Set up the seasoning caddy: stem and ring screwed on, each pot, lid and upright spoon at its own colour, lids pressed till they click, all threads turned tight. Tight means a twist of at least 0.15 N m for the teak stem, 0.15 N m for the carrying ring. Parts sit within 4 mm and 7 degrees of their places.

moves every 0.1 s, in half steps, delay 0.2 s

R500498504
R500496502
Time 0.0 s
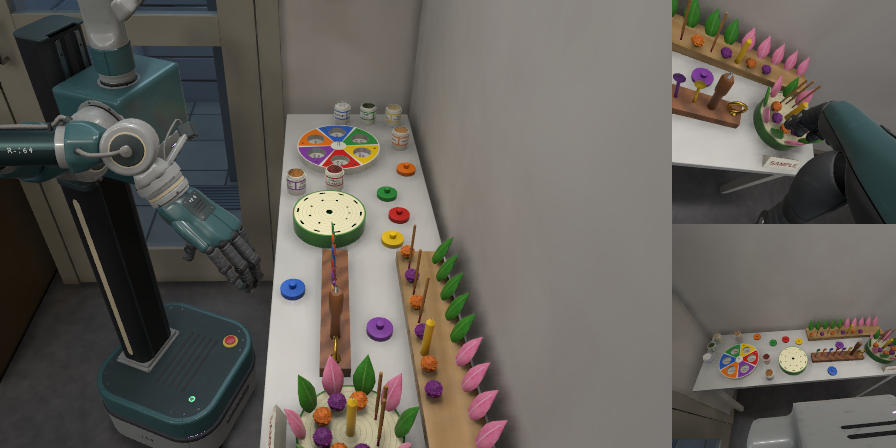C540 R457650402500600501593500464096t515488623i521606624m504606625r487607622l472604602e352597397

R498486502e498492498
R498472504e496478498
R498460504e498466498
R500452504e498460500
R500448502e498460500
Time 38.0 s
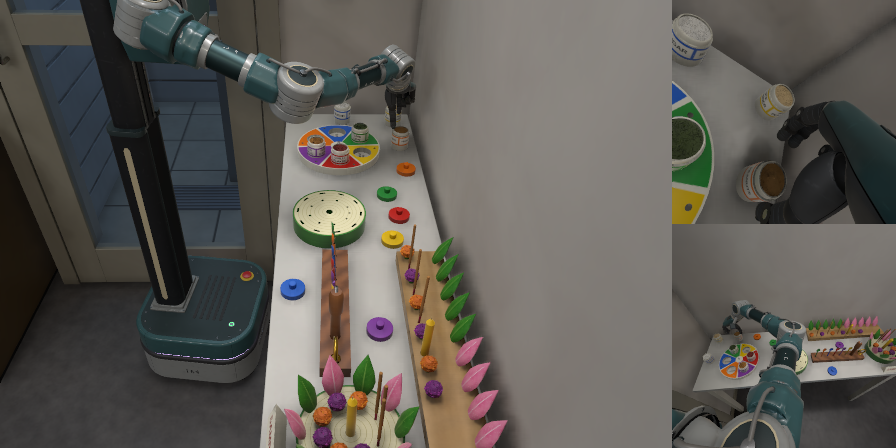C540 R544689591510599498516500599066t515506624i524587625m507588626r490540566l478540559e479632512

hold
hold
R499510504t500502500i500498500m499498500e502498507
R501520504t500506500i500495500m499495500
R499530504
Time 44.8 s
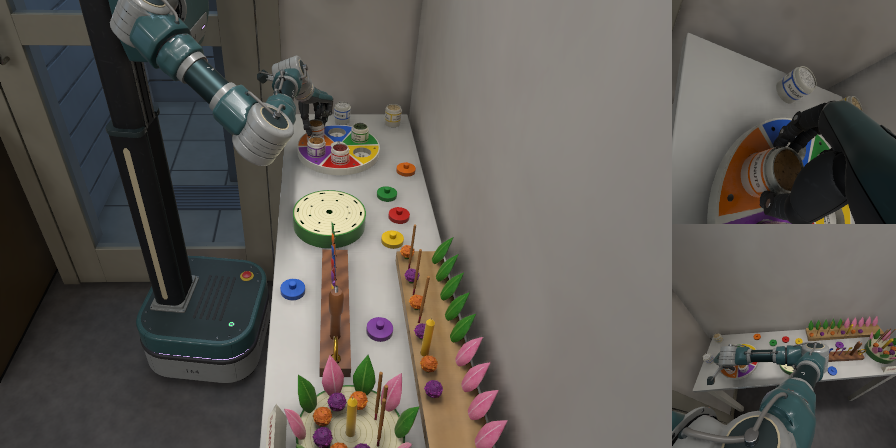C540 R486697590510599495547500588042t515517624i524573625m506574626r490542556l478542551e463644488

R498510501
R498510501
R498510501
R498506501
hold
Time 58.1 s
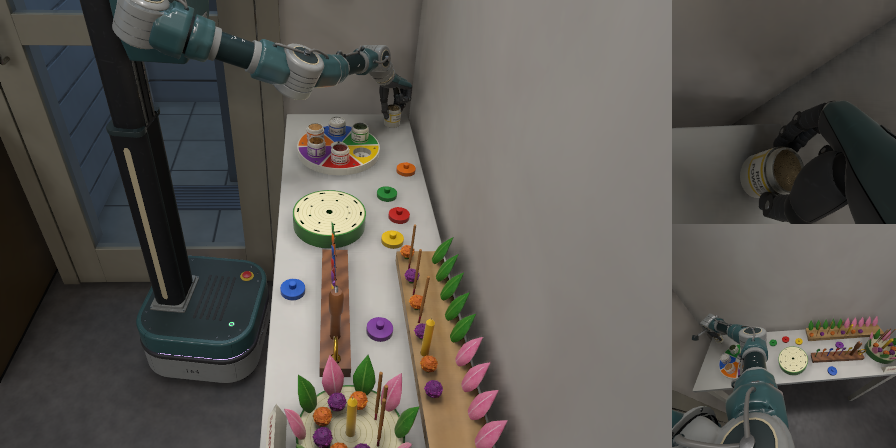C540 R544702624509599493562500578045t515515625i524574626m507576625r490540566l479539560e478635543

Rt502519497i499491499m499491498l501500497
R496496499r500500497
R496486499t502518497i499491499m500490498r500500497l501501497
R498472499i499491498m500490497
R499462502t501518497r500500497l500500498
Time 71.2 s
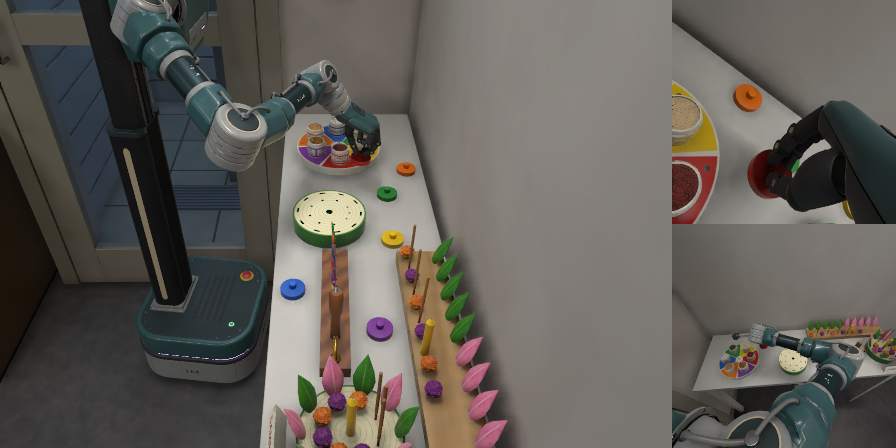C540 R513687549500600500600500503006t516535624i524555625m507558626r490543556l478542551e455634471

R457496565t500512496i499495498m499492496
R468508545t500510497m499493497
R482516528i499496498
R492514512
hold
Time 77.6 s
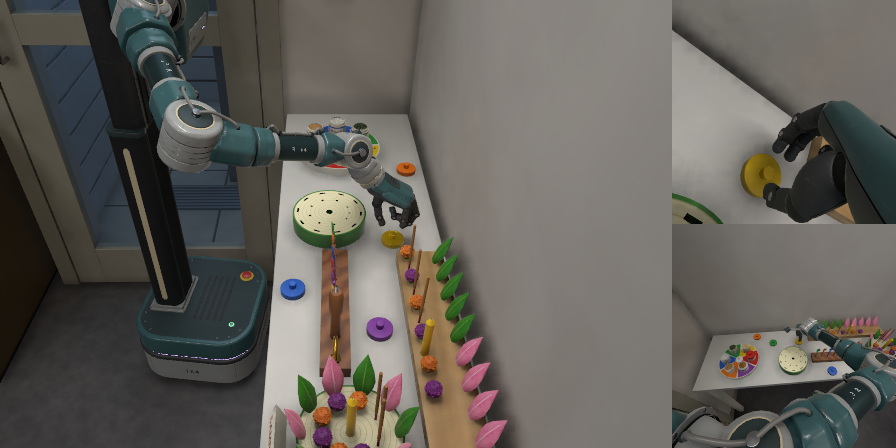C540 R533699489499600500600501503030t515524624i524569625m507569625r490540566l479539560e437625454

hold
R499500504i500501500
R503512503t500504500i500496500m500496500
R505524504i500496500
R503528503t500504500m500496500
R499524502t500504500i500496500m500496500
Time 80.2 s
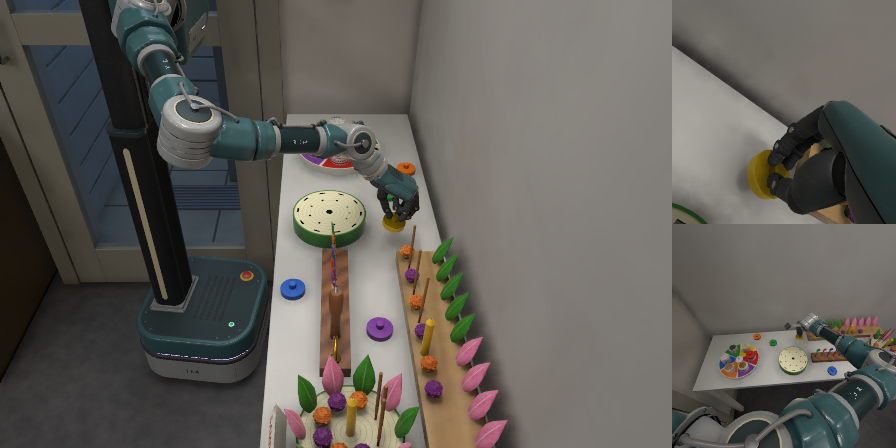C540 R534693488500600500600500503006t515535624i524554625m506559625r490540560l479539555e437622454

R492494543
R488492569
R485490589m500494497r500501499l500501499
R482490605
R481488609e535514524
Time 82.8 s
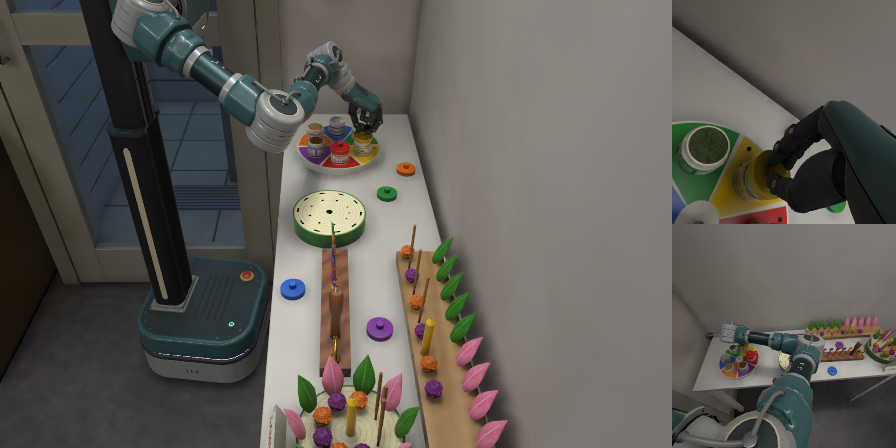C540 R519689574499600500600501503006t515535624i524554625m506558625r490543556l478542550e469639493

R498510501t499509497i500498499
R498510501
R499510502
R499508502
hold
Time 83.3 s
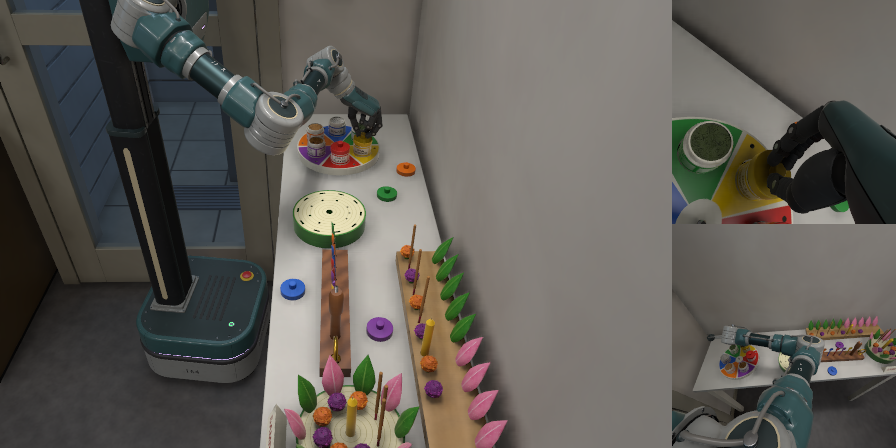C540 R519692574499600500600501503006t515534624i524553625m506558625r490543556l478542550e468640493

R499498502t499513496i499497499m500493498
R500498500
hold
R498500501m499493497
hold
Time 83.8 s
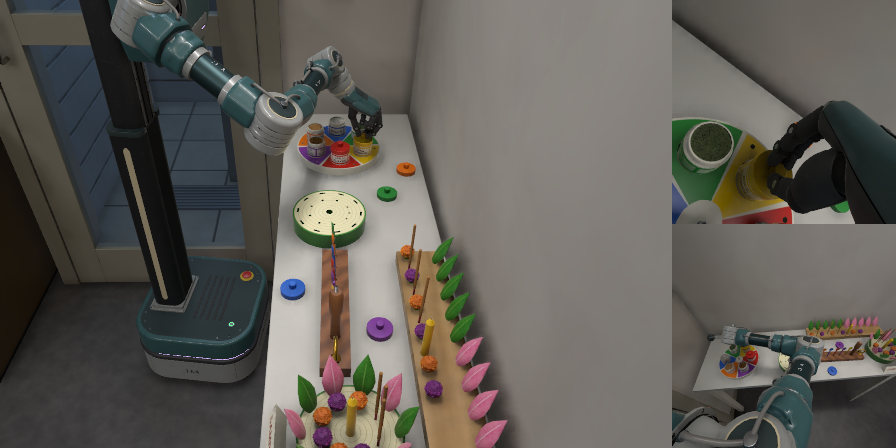C540 R519692574499600500600501503006t515534624i524553625m507558625r490543556l478542550e468640493

hold
R498510501t499509497i500499499m500494497
R498518501i500499500
R498522501t499511497
R498526499t500513496i499498500
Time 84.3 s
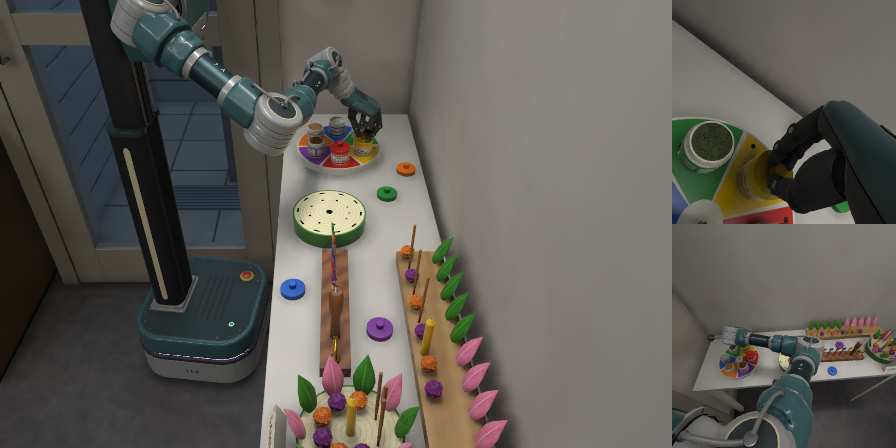C540 R519692574500600500600500503006t515534624i524553625m506557624r490543556l478542550e468641493

Rt500515495i499497499m500494498
Rt502514496i498495498m500495499
hold
hold
R500508500t501507498i500497499m500497499
R500496500t501500500i501500500m500499500
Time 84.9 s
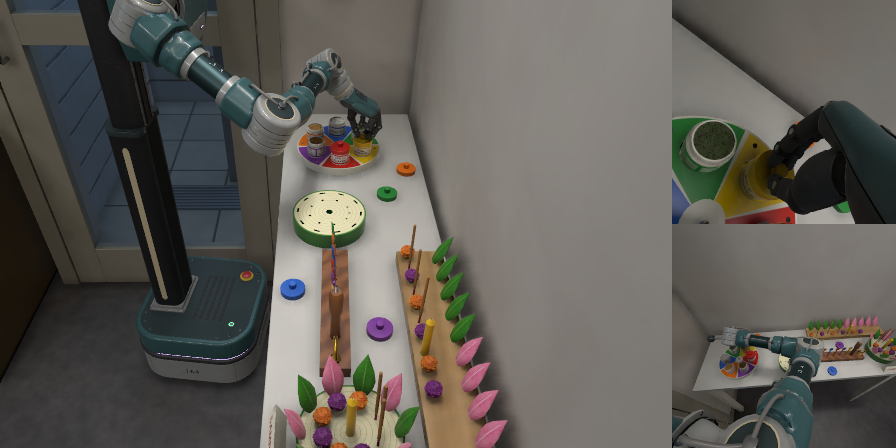C540 R519693574500600500600500503006t515534624i523553625m506558624r490543556l478542550e468641493

R500494500t500499500i500501500m500501500
Rt499499500i500502500m500502500
Rt499499500i500503500m500503500
Rt499498500i500503500m500503500
Rt500492500i500513500m500509500r500499504l500498503
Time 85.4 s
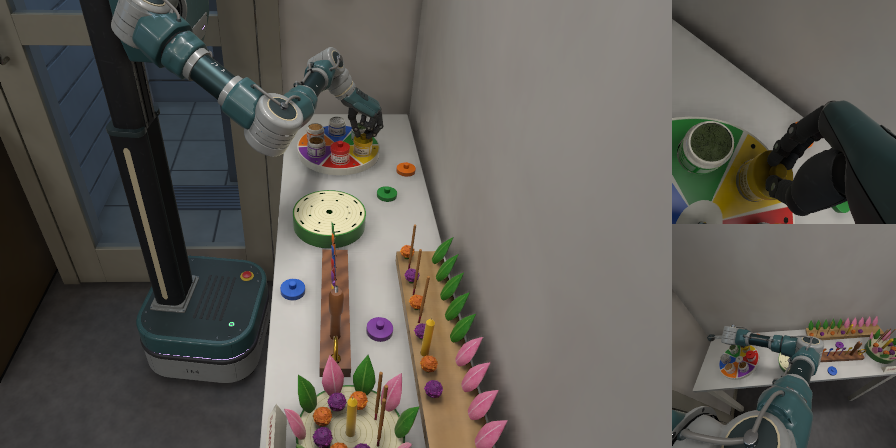C540 R519692574499600500600501503010t515532624i524554625m507560624r490543556l478542550e468641493

Rt500492500i500513500m500508501l500499503
R499496498t500495500r500498507l501498505
R502486484r500499504l501499503
R509482467l501498503
R518492445r500500502l501499503e484482456
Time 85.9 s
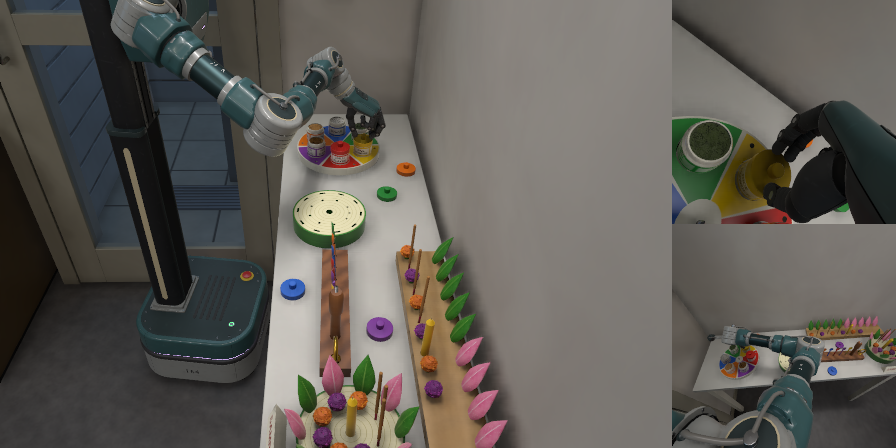C540 R519691572499600500600501503029t515524624i524569625m507569625r490540562l478540555e468640492

R524506424r500500502e474482445
R528516410r500500502e467484441
R529518406r500500502l500500501e464486444
R529518406l500500501e463484448
R525518412e465486455
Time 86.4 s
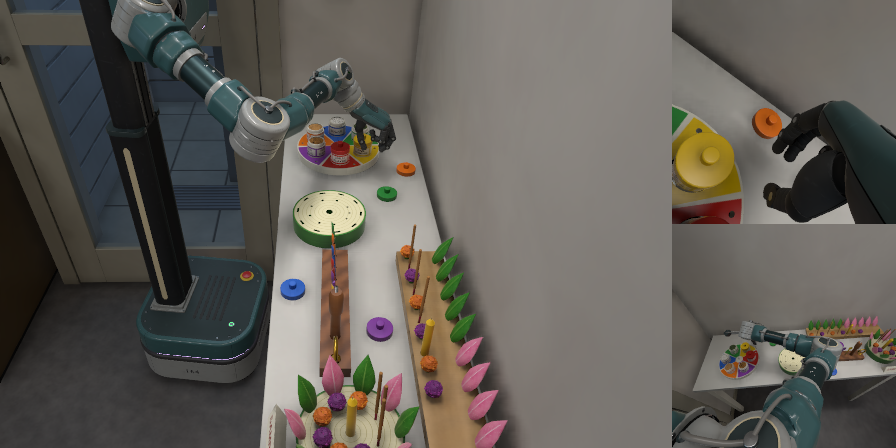C540 R527692552499600500600501503029t515524624i524569625m507569625r490540565l479539558e461636478

R523520421e471490465
R518522437e476496474
R511526462e485502487
R505524483e493504496
R501512496
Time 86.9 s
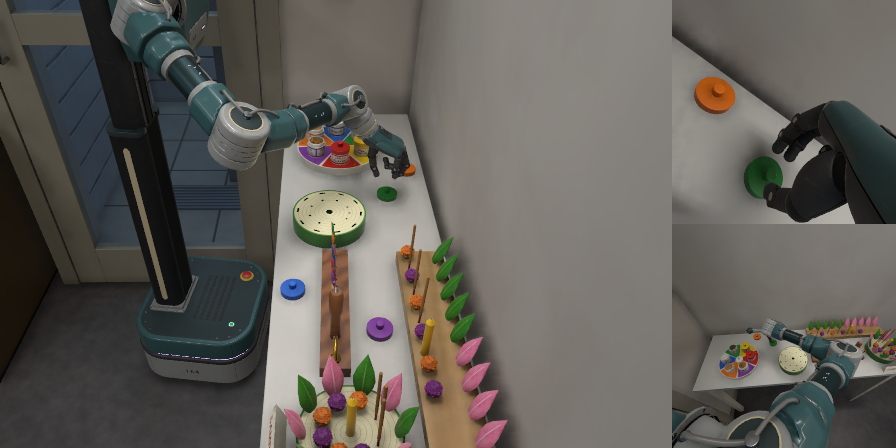C540 R532697533499600500600501503029t515524624i524569625m507569625r490540566l479539559e455634470

hold
hold
R501512502t500504500i500496500m500496500
R503526503t500505500m500495500
R503530503i500496500
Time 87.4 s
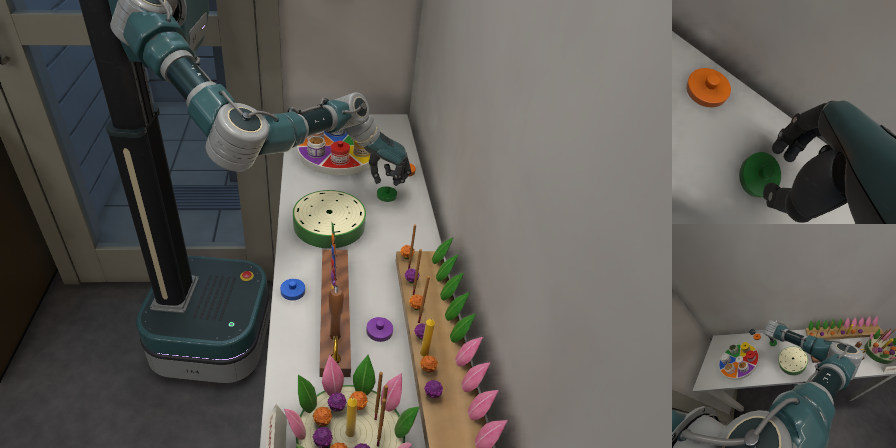C540 R533701532499600500600501503028t515525624i524568625m507568625r490540566l479539559e454635470

R499524502t500504500i500495500m500495500
R498514501t500504500m500495500
R497504503501500498500t500504500i500495500m500495500
Rt500504500i500495500m500495500
Rt500504500i500495500m500495500
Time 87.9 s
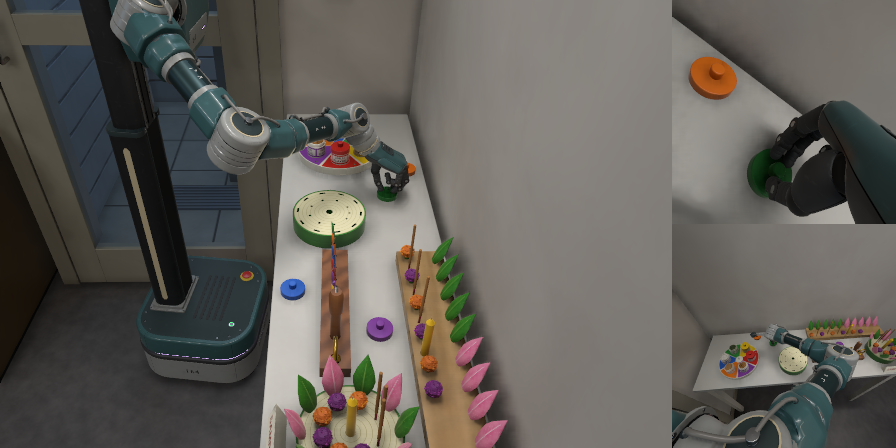C540 R534706532500600500600500503013t515532624i524561625m507560625r490540566l479539559e454637472

Rt500499500i500495500m499500500
Rt500499500i500495500m500501500
Ri500494500
R498498501t501505499i499499499m500497499
R498486501t501510497i499499498m500495498r500500498l500501499
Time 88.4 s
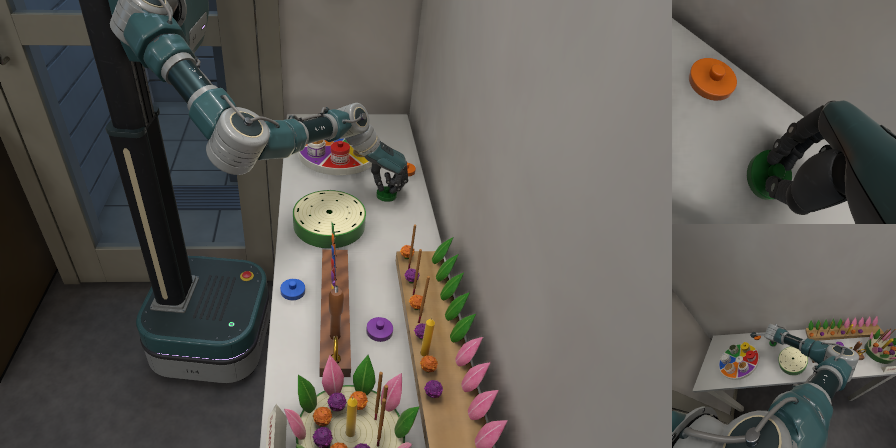C540 R534706532500600500600500503010t515531625i524555626m506559626r490540566l479539559e454637472

R499472502r500500497l501500497
R499464502t501509498i499497499
R498464501t501509498i499495499m499495498r500500497l501500497
R498476501t501510498r500500497
R499490502t501510497l500500498
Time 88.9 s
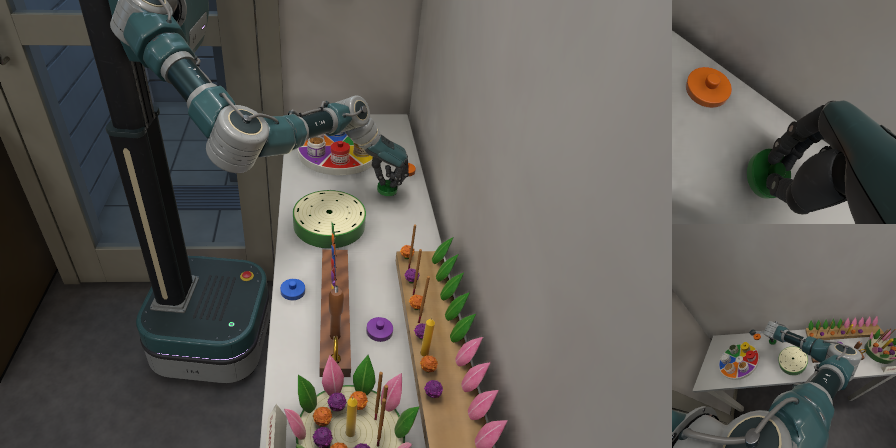C540 R534701532500600500600500503008t515534624i524556625m507558625r490540563l479539556e454636470

Rr500500497l500500498
Rl500501498
R497496503
R495482509r500501498l500501498
R494464519
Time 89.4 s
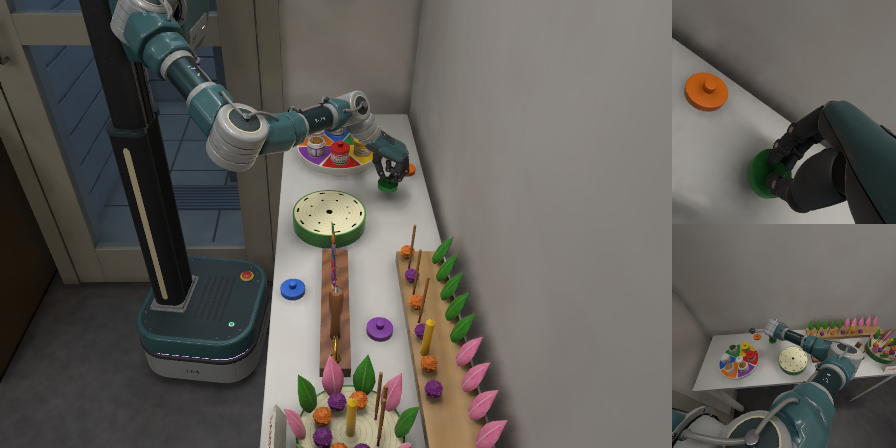C540 R534699532500600500600500503007t515534624i524555626m506558625r490540559l479540553e454634470

R490454543e520484510
R483452566i498495498r499501499l500501499e529488521
R478460585e536498535
R474466597e541506547
R473472602t500509497r500501499l500501500e542508556
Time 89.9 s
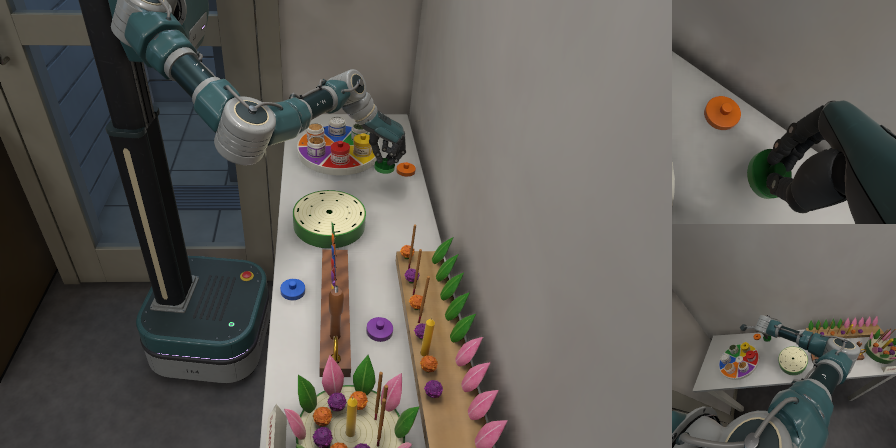C540 R531689542500600500600500503007t515534624i524555625m506558625r490542557l478541551e457632472

R473474602e543508562
R473474601e541508566
R473476601e542508572
R473482602e538508578
R473492601e533510582
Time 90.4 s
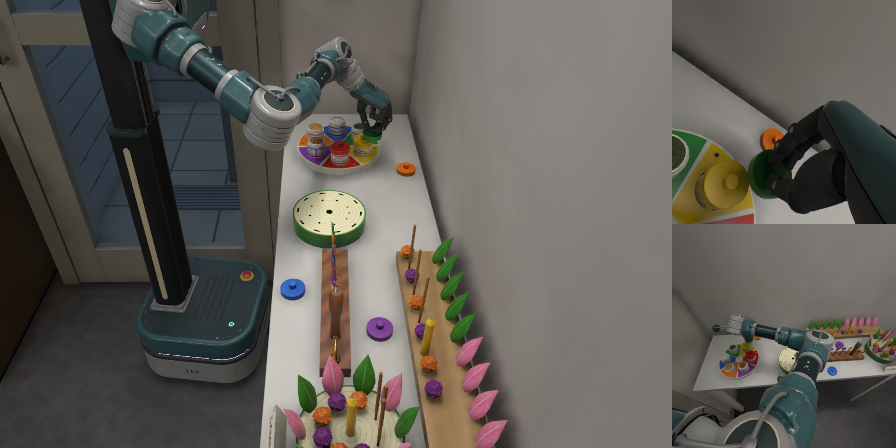C540 R524682568500600500600500503007t514534624i523555625m506558625r490543556l478542551e468634487

R477512587e521516573
R480532569e510522559
R488538542
R493534519
R496520505
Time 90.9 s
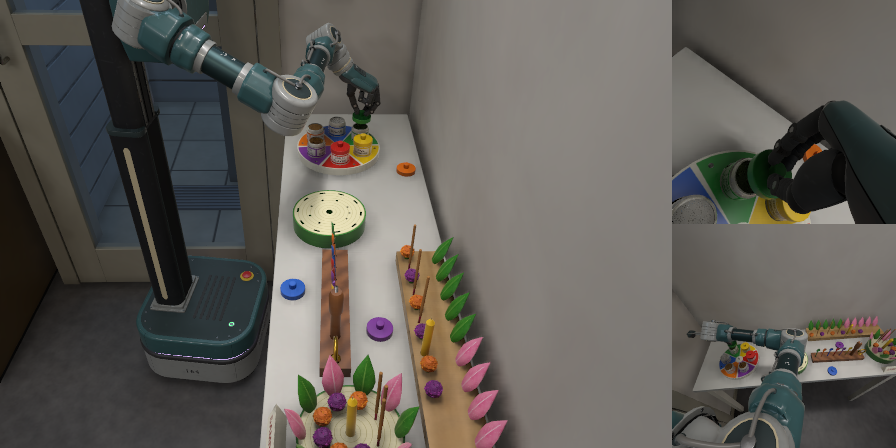C540 R518684591500600500600500503007t514534624i523555625m506558625r490543556l478542551e475637507

R498508501
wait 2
R499500502
R501504502
R501506502
R499508502
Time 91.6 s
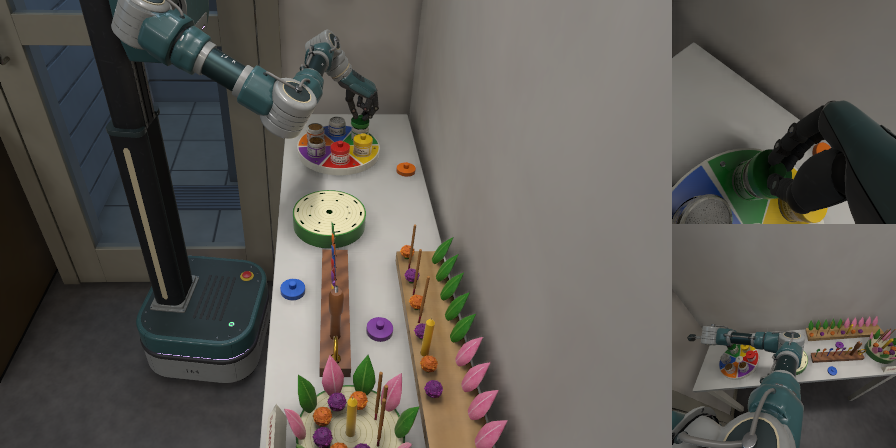C540 R518688592500600500600500503007t514534624i523555625m506558625r490543556l478542551e474640509

R498510501
R498510501
R498510501
R498510501
R498508501t500509497m500494497
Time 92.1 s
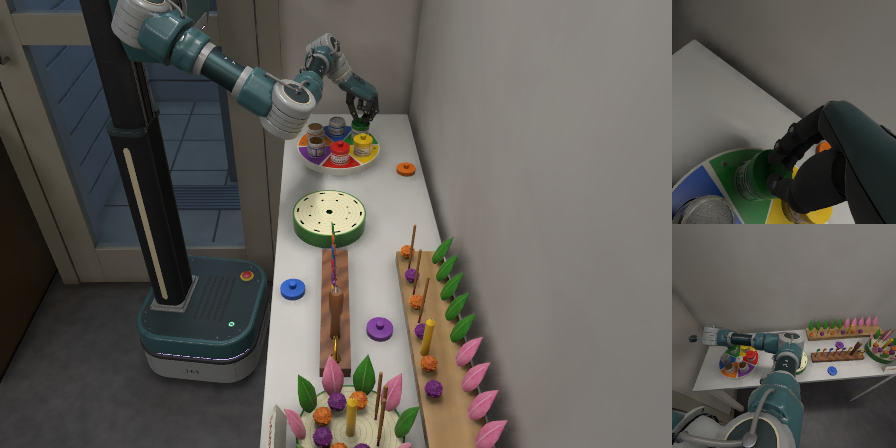C540 R518690592500600500600500503007t514534624i523555625m506558625r490543556l478542551e474641509

hold
hold
hold
hold
R499508502
R499514502
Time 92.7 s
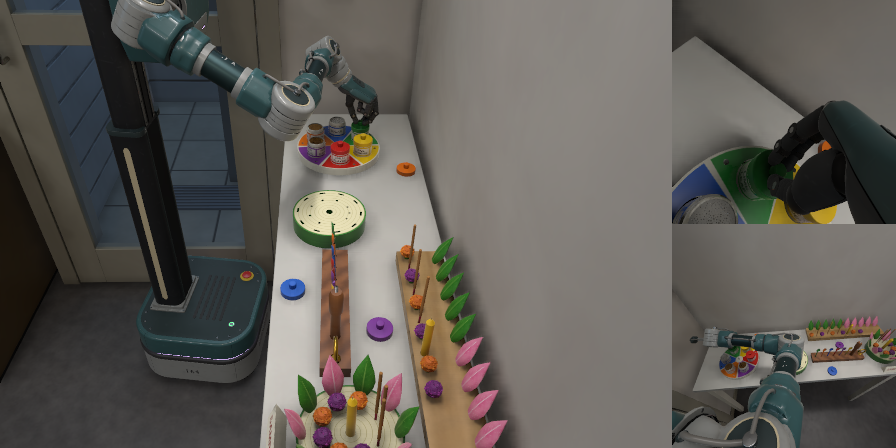C540 R518692592500600500600500503007t514534624i523555625m506557625r490543556l478542551e474642509

R498518501
R498522501t500512497
Rt500513496i499495498m500494498
Rt503515496i499494498
hold
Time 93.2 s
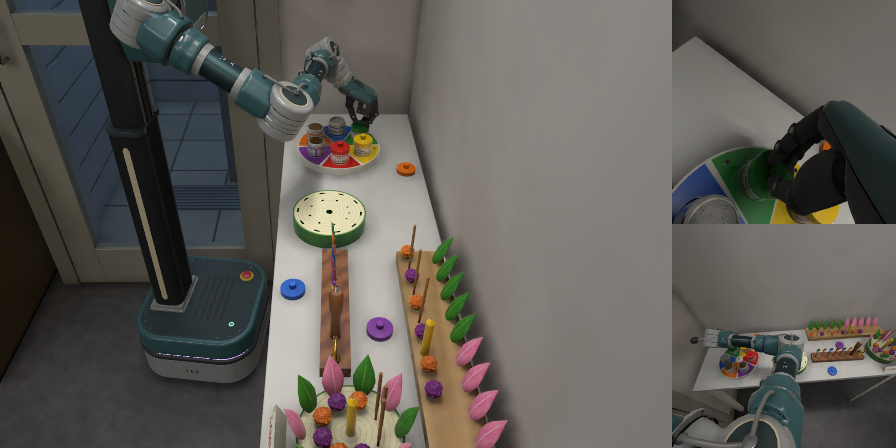C540 R518693592500600501600500503007t514533624i523554625m506557624r490543556l478542551e473642509

hold
R498506501t501507498i499497499m500497499
R498494501t499500500i499500500m500499500e504492499
R498492501t499499500i500501500m500501500
Rt500499500i500502500m500502500
Rt500498499i500502499m500502499
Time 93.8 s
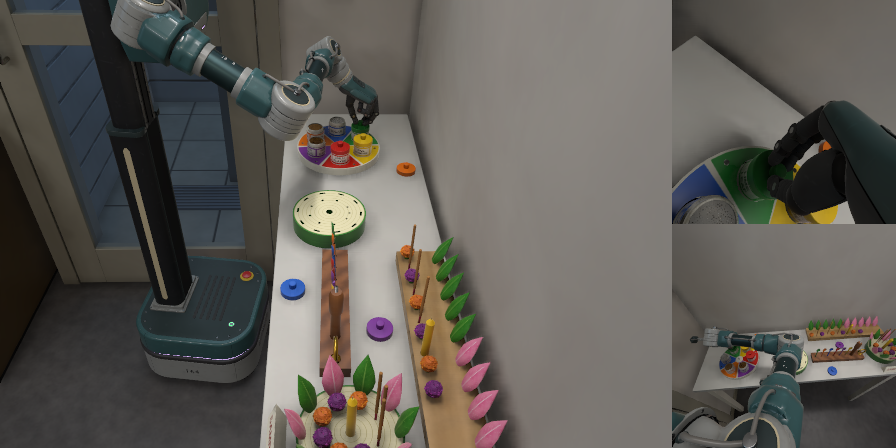C540 R518692592499600500600501503009t514532624i523555625m506557625r490543556l478542551e474642509

Rt500498500i500503500m500503500
Rt501492500i500512500m500509500r500500503l501498502
Rt501494501r500499504l500499503
Ri500509500m500507500r500497504l501498506
Rr500498505l500499504
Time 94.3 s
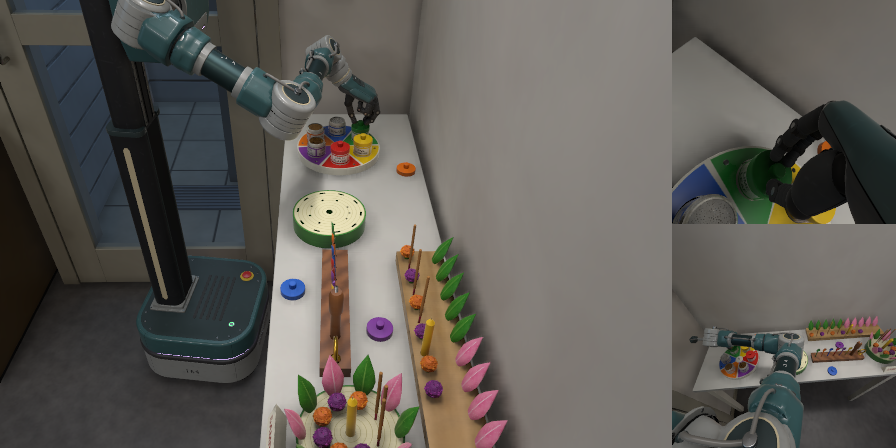C540 R518692592500600500600500503025t514526624i523565625m506566625r490542559l478541553e474641509

R499496502r500499505
R503484497500502500500r500500504l500500502
R510472488500504500500
R521474479500514500500r500500502
R530486469500524500500l501500501
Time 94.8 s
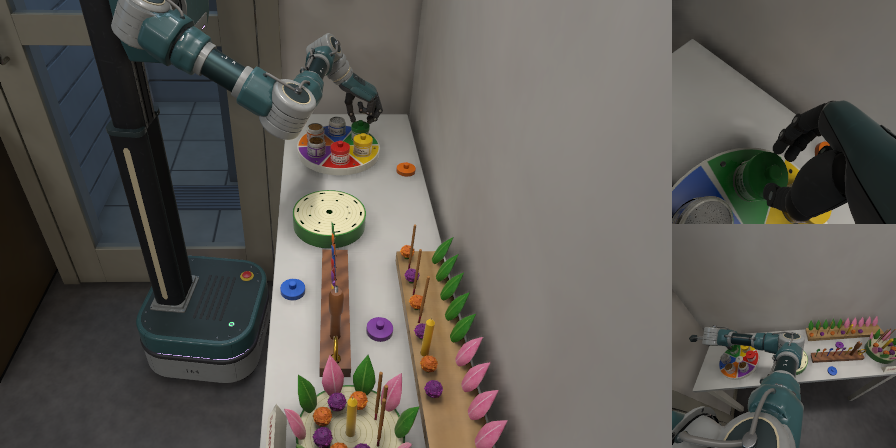C540 R519689591500600500600500502030t514524625i523569625m506569625r490540565l478540557e474641509

R534500462500530500500
R536508460498532499500l500500501
R537512459498534499500e501500504
R536514460500536500500e502500507
R537514459501536498500l501499501e502502509
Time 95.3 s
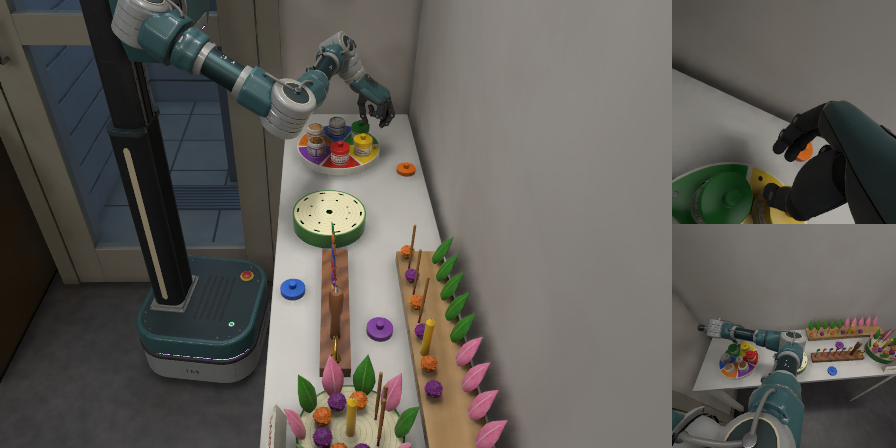C540 R528688581499600500597501475030t514524625i523569625m506569625r490540566l478540559e474640508

R536516460498534499500
R536516460498534499500
R536516460500534500500
R536516460500534500500
R536516460498534499500
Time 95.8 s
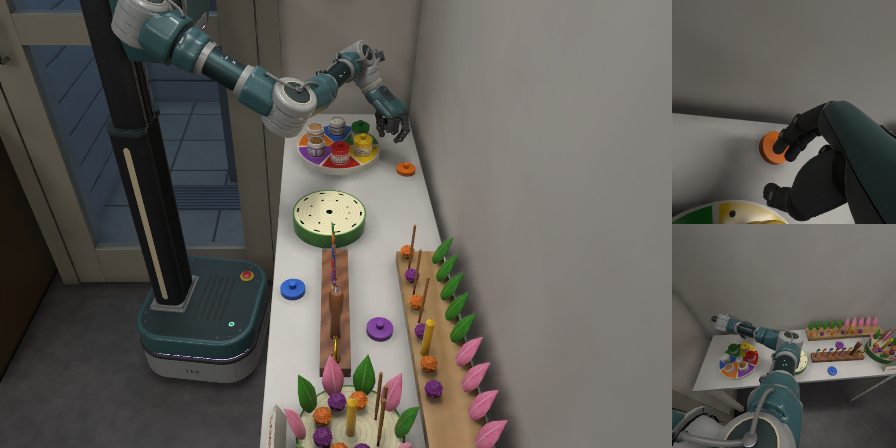C540 R538692571499600500585501448030t514524625i523569625m506569625r490540566l479539560e475641510

R530516467499530498500
R525518472501526498500
R516522480500518500500
R510524488498510499500
R505516497
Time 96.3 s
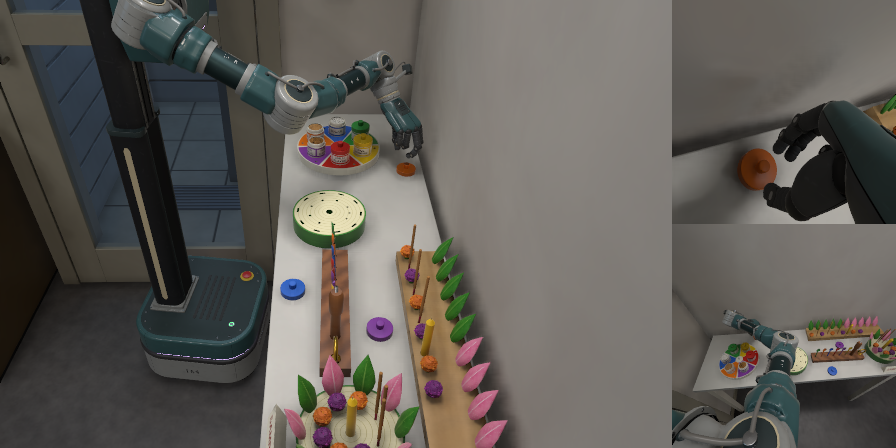C540 R547697561500600501568501427030t514524625i523569625m506569625r490540566l479539560e475642515

hold
R498498501500500500500
hold
R498500501t501504499i501498500m500498500
R501512502t501506499i501496500m500496500
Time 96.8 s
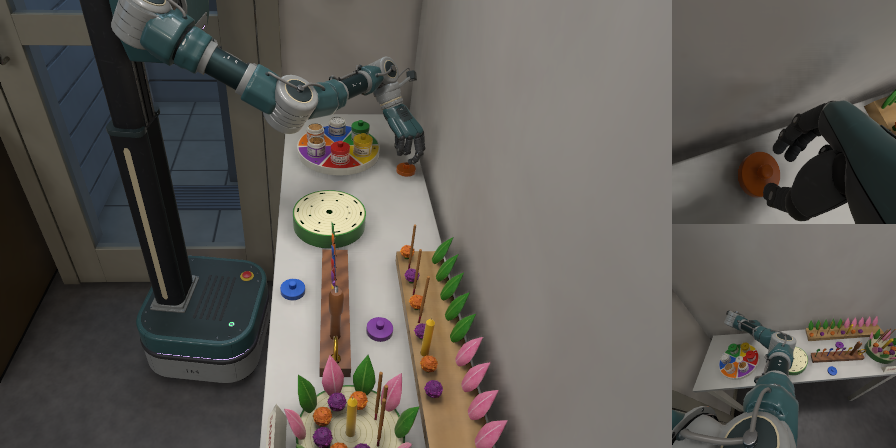C540 R548700560500600500566500425030t514524625i523569625m506569625r490540566l479539560e475642517

R504522501t500506500i500496500
R502526501i500496500m500496500e499502510
R499524502t500503500i500496500m500496500
R498514501t500504500i500496500m500496500
Rt500504500i500496500m500496500
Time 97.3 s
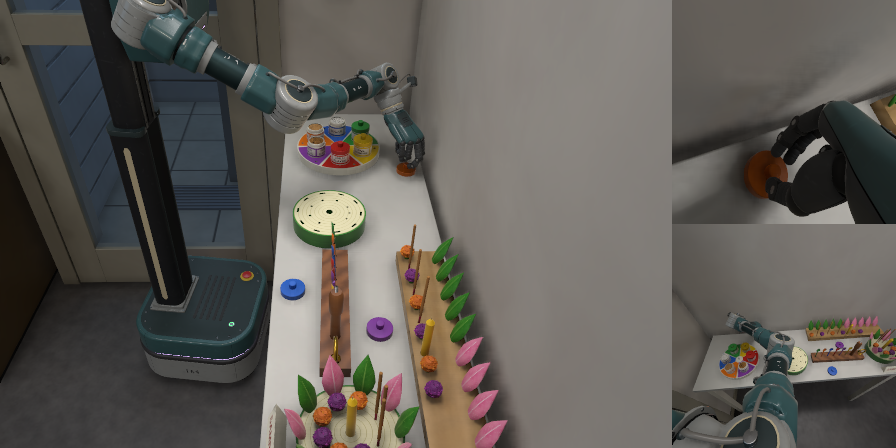C540 R549705560499600500566500425019t515531624i524564625m506565625r490540566l479539560e475643519

Rt500504500i500496500m500496500
Rt500504500i500496500m500496500
Rt500501500i500495500m500496500
Ri500499500m501500500
Rt501507498i499498499m500498499r500500499l500501499
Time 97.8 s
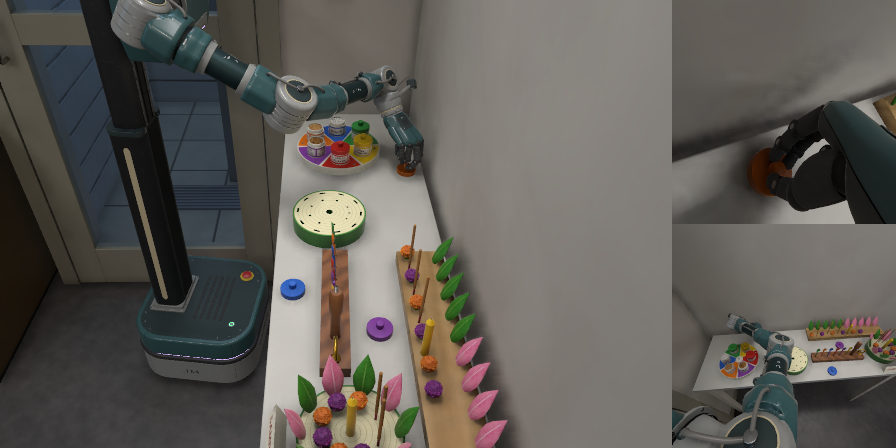C540 R549706560500600500566500425009t515534625i524558626m506559625r490540566l479539560e474644519

R499498502t501514495i499497498m500496497r500500497l500500497
R499486502t502516495i498494498m499494497
R498468501t501514495r500500497l501500497
R498444501i499493498m500493498r500500497l501501497
R498430501t501512496i499492497m500493497r500500497
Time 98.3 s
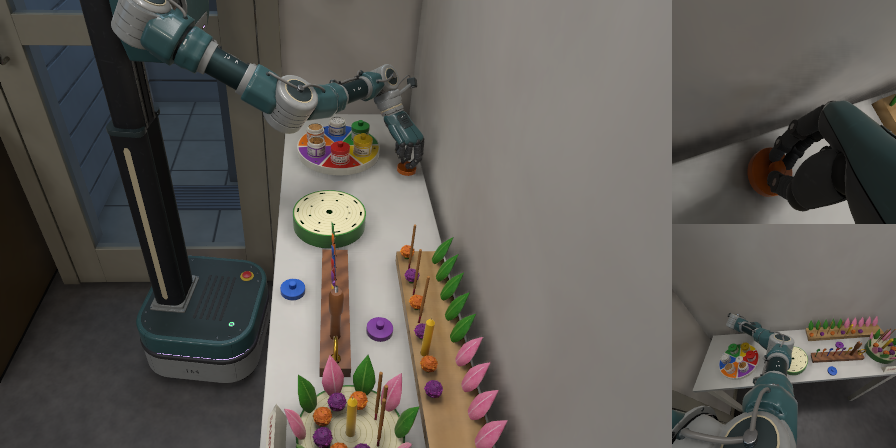C540 R549704560500600500566500425007t515537624i524559625m506559625r490540564l479539557e475643519

R499436502r500500497l500500498
R497454503r500500497l500500498
R498474501e507484496
Rr500501498l500501498
hold
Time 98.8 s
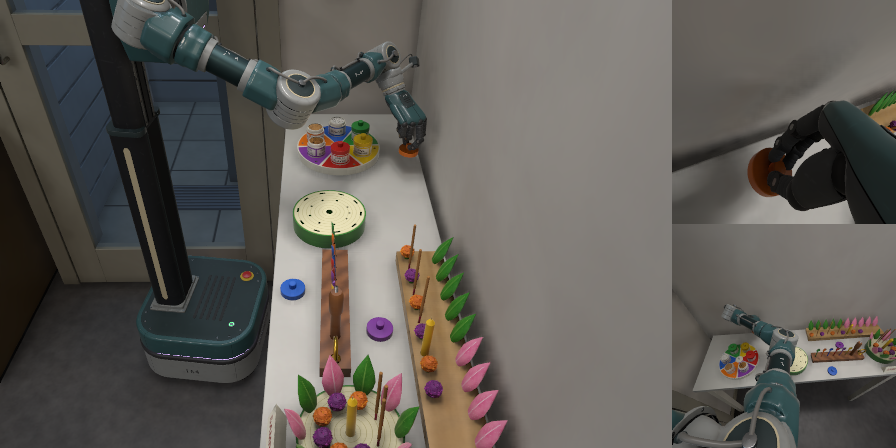C540 R549690560500600500566500425006t515537624i524558625m506559625r490540559l479540553e476639516

R499500504
R497496503r500501499l500501499
R492482506
R483466510500496500500
R465464519500486500500t500513496r499501499
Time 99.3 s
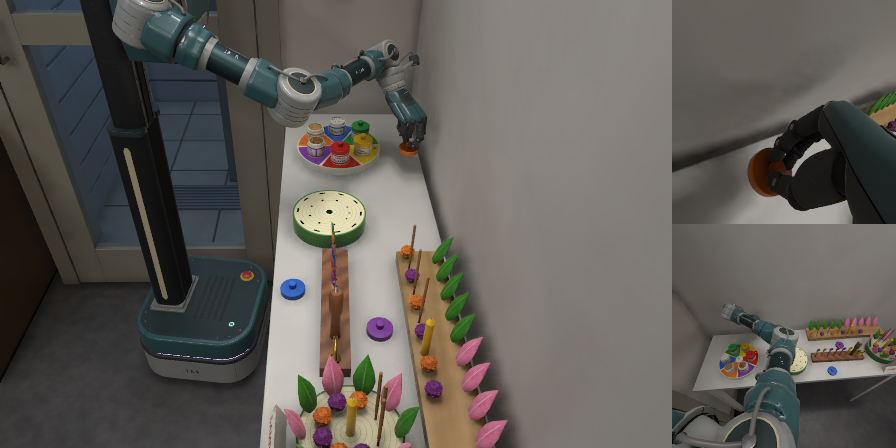C540 R548688560500600500566500425006t515537624i524558625m506559625r490541557l478541551e477637515

R447470526500474500500
R432482533500466500500
R427490537500464500500r500501499e489506466
R424496539500464500500e490504470
R424496539500464500500
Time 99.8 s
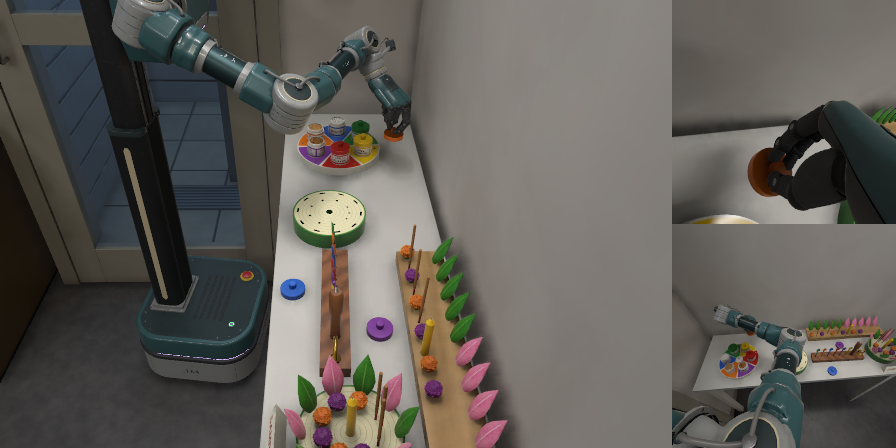C540 R536682566500600500580500440007t515536624i524558625m506559625r490542557l478542551e476638509

R424498539499462502500
R424498539499462502500
R424498539500464500500
R424498539500464500500e495500488
R424498541499462502500
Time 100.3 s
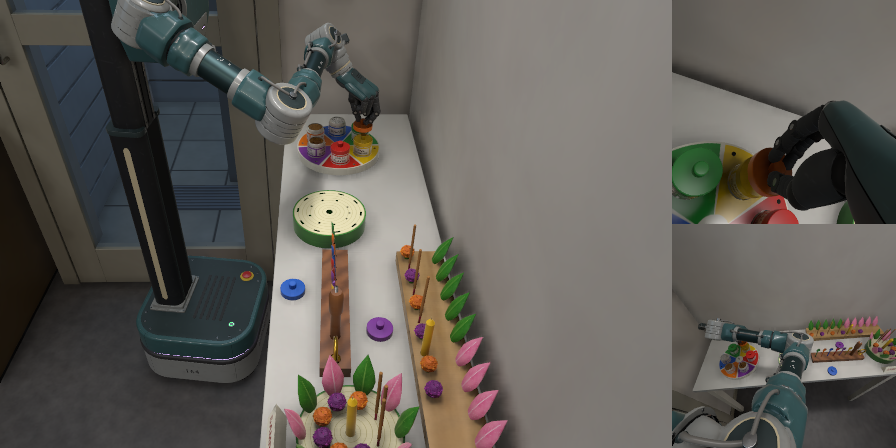C540 R514681576500600500596500473007t515536624i524558625m506559625r490542556l478542551e472640501

R424498539499462502500
R424500539500464500500
R427504537500464500500
R434514535499468502500e498506501
R448522529499474502500e498506501
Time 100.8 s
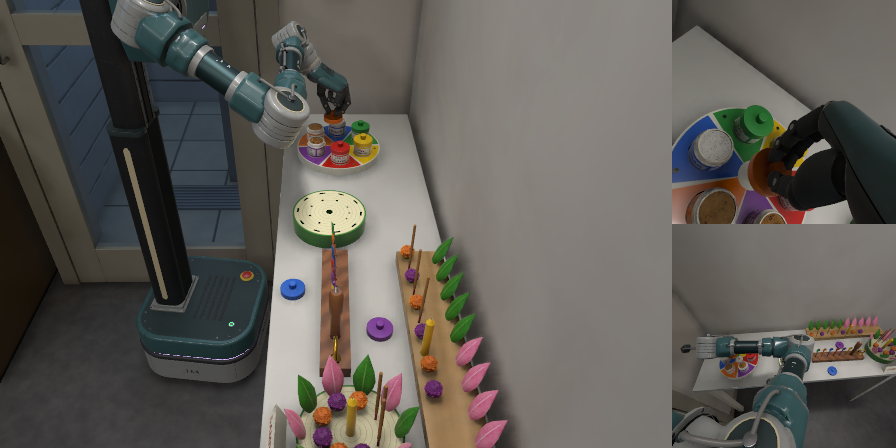C540 R496681585500600500600500504007t515536624i524558625m506559625r490542556l478542551e471641501

R465530519500484500500e494512500
R480532511e492516500
R490520505
hold
hold
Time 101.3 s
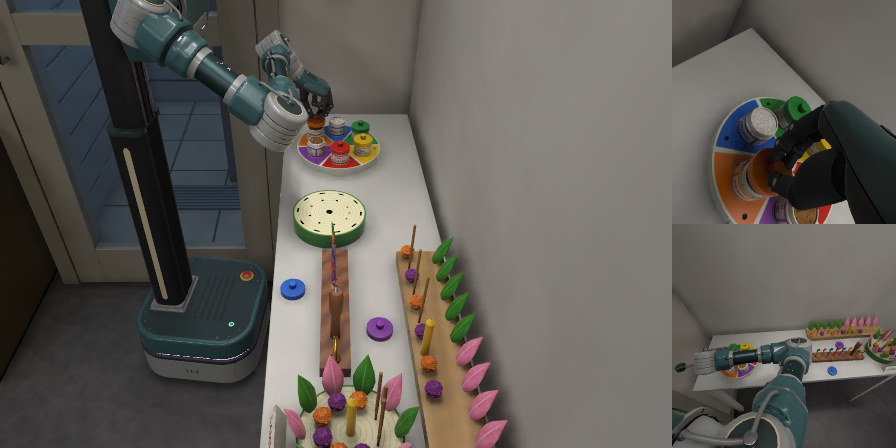C540 R486688590500600500598500520007t515536624i524558625m506559625r490542556l478542551e470644502

hold
R499502502
R500504500
R500506500
R499510502
R498512501
R498512501
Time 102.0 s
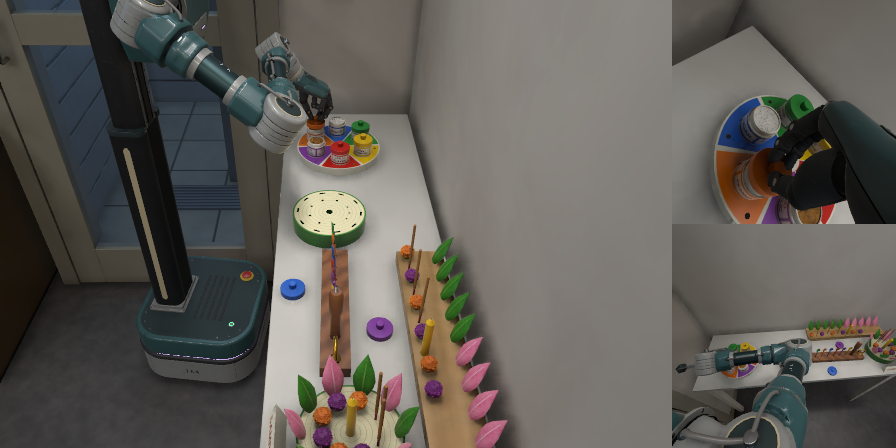C540 R486689590500600500598500520007t515536624i524558625m506559625r490542556l478542551e469645501

R498510501
R499510502
R499508502
hold
hold
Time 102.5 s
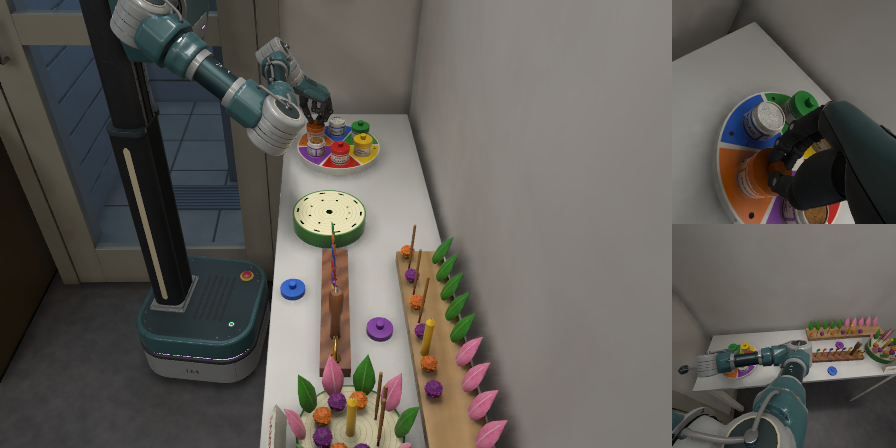C540 R486691590500600500598500520007t515536624i524558625m506559625r490542556l478542551e468646501

R498510501
R498516501
R498520501
R498524501499500502500
hold
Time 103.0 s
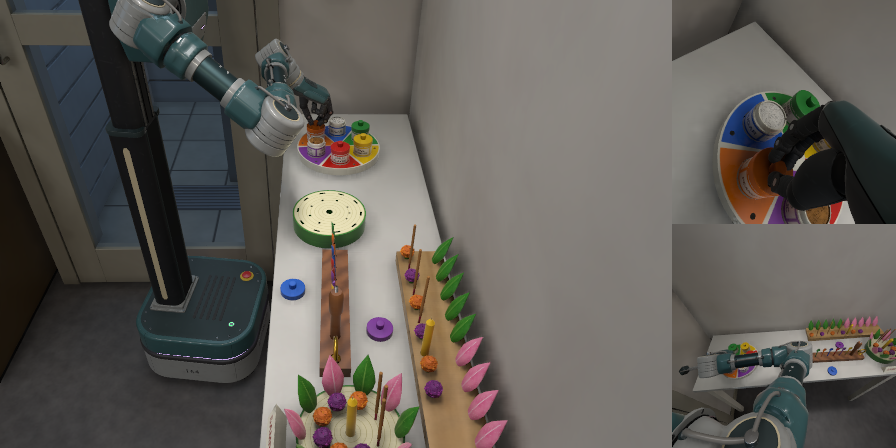C540 R486692590501600500598499520006t515536624i524557625m506559624r490542556l478542551e468647501

hold
R500508500t501510497i499496499m500496499
R500496500t500504499i500499500m500498500
R499494502t500499500i500501500m500501500
R498496501t500499500
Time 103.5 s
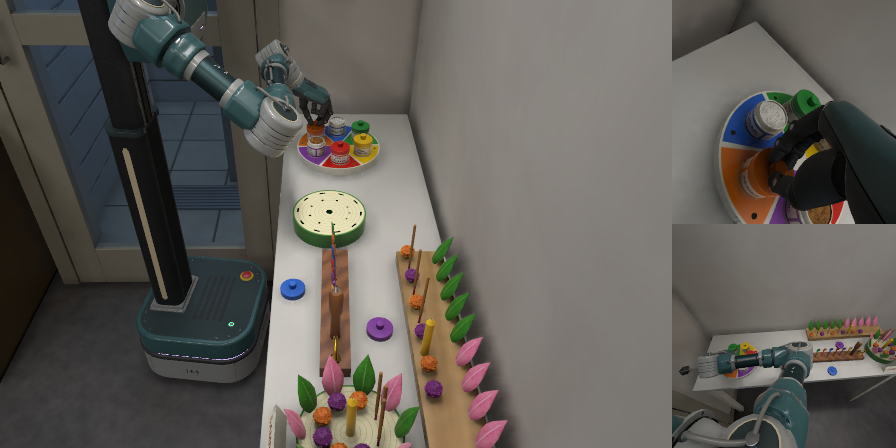C540 R486692590500600500598500520007t515536624i524557625m506559625r490542556l478542551e468647501

Rt500498500i500502500m500502500
Rt500498500i500502500m500502500
Rt500494500i500506500m500506500r500499501l500499501
Rt500491500i500509500m500509500r500497503l500499504
Rm500507500r500498506l500499503
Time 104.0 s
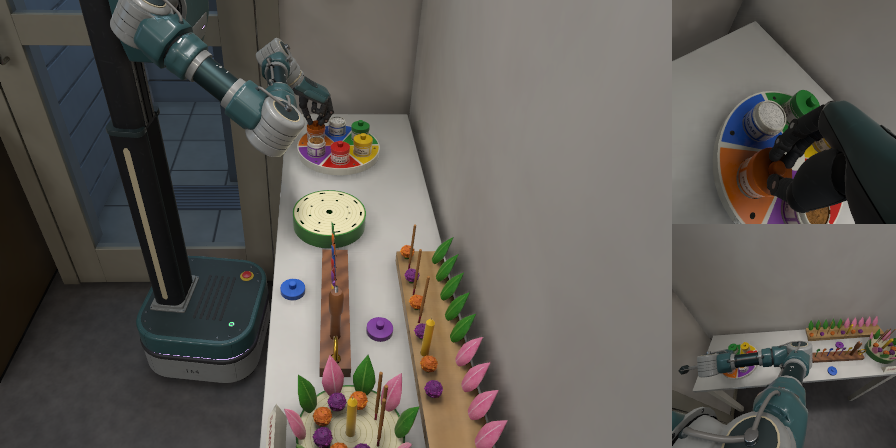C540 R486692590500600500598500520012t514533624i524560625m506561625r490542556l478542551e468647501

Rm500503500l501499506
Rt501498500r500500503l501499504
R499498498r500500502l501499504
R501496482500502500500r500500502l500500502e498488479
R505494460500504500500r500500502e493482460
